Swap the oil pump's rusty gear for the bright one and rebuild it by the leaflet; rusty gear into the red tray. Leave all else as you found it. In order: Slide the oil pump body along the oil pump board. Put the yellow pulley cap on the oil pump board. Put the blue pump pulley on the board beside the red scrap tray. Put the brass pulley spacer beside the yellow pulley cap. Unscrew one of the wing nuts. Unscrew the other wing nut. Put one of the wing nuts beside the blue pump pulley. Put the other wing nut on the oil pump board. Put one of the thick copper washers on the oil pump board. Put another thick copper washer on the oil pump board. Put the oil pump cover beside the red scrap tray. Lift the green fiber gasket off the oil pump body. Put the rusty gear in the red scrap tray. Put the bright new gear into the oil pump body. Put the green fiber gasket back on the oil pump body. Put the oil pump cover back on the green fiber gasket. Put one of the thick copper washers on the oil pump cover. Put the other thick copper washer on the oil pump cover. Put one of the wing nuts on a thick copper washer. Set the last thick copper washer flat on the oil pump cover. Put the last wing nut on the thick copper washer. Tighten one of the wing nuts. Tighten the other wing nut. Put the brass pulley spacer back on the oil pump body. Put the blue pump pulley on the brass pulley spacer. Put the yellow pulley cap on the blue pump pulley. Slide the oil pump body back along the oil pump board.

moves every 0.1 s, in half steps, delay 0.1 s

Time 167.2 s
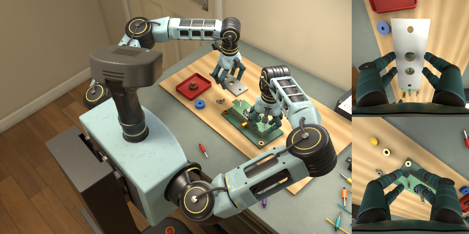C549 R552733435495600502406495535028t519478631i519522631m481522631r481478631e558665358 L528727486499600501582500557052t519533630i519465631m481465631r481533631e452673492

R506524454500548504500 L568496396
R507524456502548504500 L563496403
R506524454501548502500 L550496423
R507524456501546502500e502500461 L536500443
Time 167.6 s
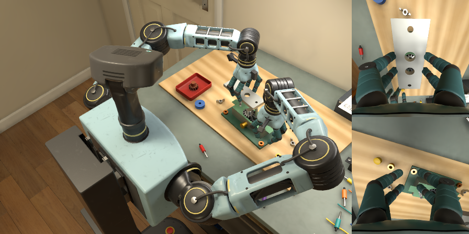C549 R553738428495600504420493560028t519478631i519522631m481522631r481478631e560666350 L540726469499600500582500557052t519533630i519465631m481465631r481533631e465673483

R504522460501544502500 L523514461
R503518467501538502500 L515530472
R500512478501526502500 L509538482
L504538491
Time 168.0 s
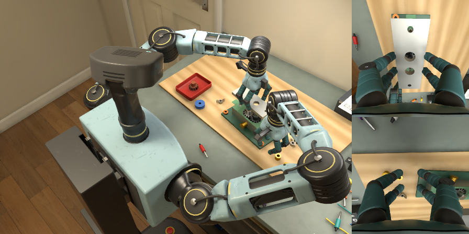C549 R555742421495600507439491579028t519478631i519522631m481522631r481478631e560666343 L546729461500600500582500557052t519533630i519465631m481465631r481533631e471674478

L499526498
hold
hold
hold
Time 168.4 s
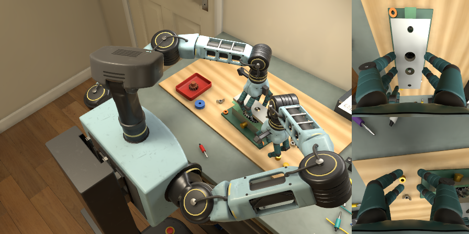C549 R555743419495600507444491582028t519478631i519522631m481522631r481478631e560666342 L547734460500600500582500557052t519533630i519465631m481465631r481533631e472677477

hold
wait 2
L496496500
R496500502 L494496501
hold
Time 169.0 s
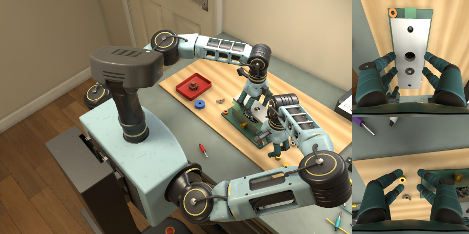C549 R555743419495600507443491582028t519478631i519522631m481522631r481478631e560666342 L547734460500600500582500557052t519533630i519465631m481465631r481533631e472677478

hold
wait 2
L498502501
L496508502
L496514502e504504498
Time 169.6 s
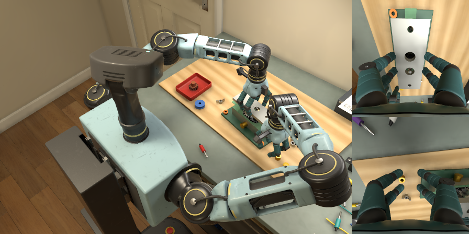C549 R555743420495600507443491582028t519478631i519522631m481522631r481478631e560666342 L547734460500600500582500557052t519533630i519465631m481465631r481533631e471677478

L496516500e502504499
L497520499e504506498
L497522499
L497526499
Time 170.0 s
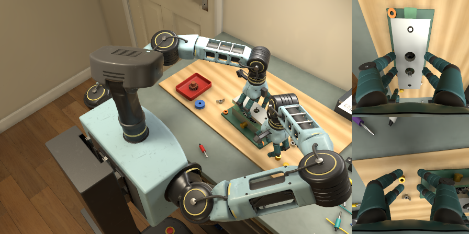C549 R555743420495600507443491582028t519478631i519522631m481522631r481478631e560666342 L546737460500600500582500557052t519533630i519465631m481465631r481533631e472677478

L496528500
L497526499
L497522499t500488499i500521496m500520497r500481496
Lt500496500i500507499m500507499r500493499
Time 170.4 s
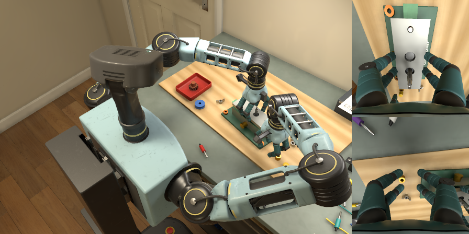C549 R555743420495600507443491582028t519478631i519522631m481522631r481478631e560666342 L547742460500600500582500557052t519533630i519465631m481465631r481533631e472679478

Lt500501500i500499500m500499500r500501500
Lt500503500i500497500m500497500r500503500
Lt500505500i500495500m500495500r500505500
Lt500508500i500492500m500492500r500509500
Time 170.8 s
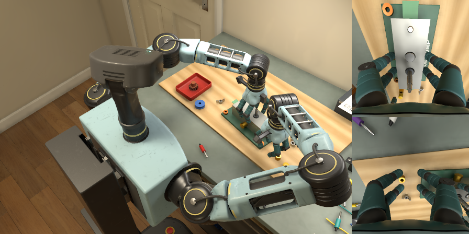C549 R555743420495600507443491582028t519478631i519522631m481522631r481478631e560666342 L547744460500600500582500557056t519536631i519463631m481463631r481535631e472680478

Li500495500m500495500
Lr500504500
Lt500501500
L496488500
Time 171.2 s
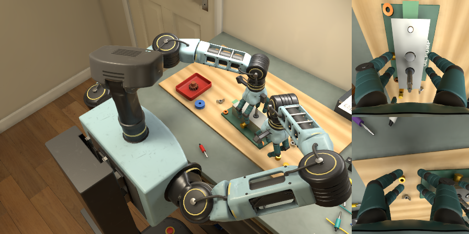C549 R555743420495600507443491582028t519478631i519522631m481522631r481478631e560666342 L547744460500600500582500557069t519543631i519457631m481457631r481543631e472680478

L496476500
L496466500
L497464499
L498474501
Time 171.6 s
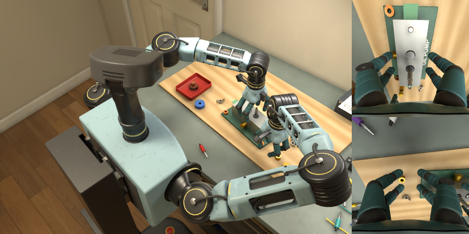C549 R555743420495600507443491582028t519478631i519522631m481522631r481478631e560666342 L546741460500600500582500557070t519543631i519457631m481457631r481543631e472679478

L498486501
hold
L497498499
hold
hold
